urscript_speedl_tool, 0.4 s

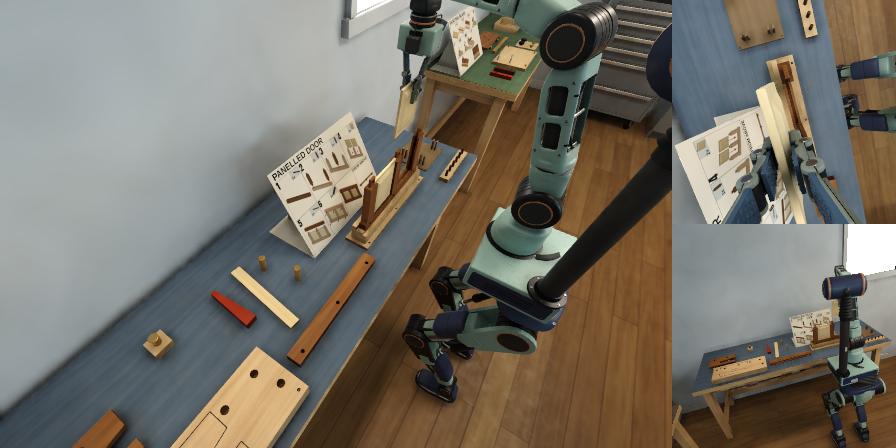R 220 448 911, 1 100 0, 83 -1 -56, 15. Base. Camera 835, 1 74 67, 100 -1 0

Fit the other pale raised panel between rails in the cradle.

speedl(in_tool([-0.003, 0.053, 0.034, -0.03, -0.04, 0.00]), a=5)
rq_move(255)
set_base([0.000, 0.000, 0.000])
